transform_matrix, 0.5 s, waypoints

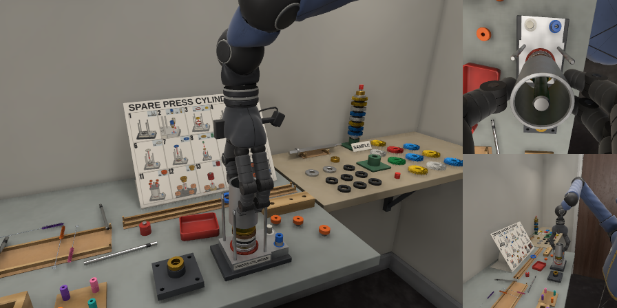R 520 95 949, 0 0 -100, -100 4 0, 48, tips 0 -36 176, 15 36 178, -15 34 178. Base. Camera 56 308 1234, 86 -36 -36, -39 -92 -2
matrix: -0.044 -0.999 -0.001 0.520 -0.999 0.044 -0.004 0.095 0.004 0.001 -1.000 0.949; gripper: 0.048; thumb: 0.000 -0.036 0.176; index: 0.015 0.036 0.178; middle: -0.015 0.034 0.178
base: 0.000 0.000 0.000

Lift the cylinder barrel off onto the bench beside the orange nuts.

matrix: -0.043 -0.999 -0.003 0.520 -0.999 0.043 -0.004 0.090 0.004 0.003 -1.000 1.058; gripper: 0.033; thumb: 0.000 -0.012 0.169; index: 0.015 0.017 0.173; middle: -0.015 0.015 0.173
